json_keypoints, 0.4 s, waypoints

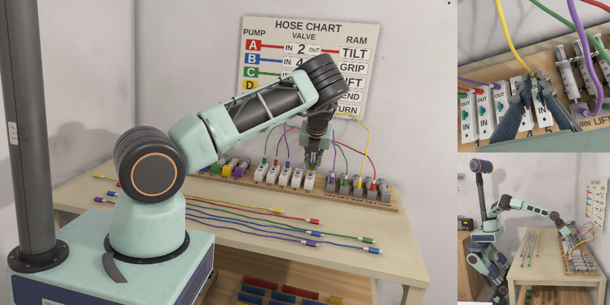R 757 -242 876, 58 0 -81, -1 -100 -1, 13. Camera -521 -281 1295, 92 24 -31, 28 -96 7
{"arm": {"points": [686.6, -242.8, 973.7, 756.8, -225.9, 876.5, 756.6, -258.5, 876.2]}}

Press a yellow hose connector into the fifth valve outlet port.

{"arm": {"points": [687.9, -243.0, 961.1, 755.5, -232.2, 862.0, 755.3, -253.2, 861.7]}}
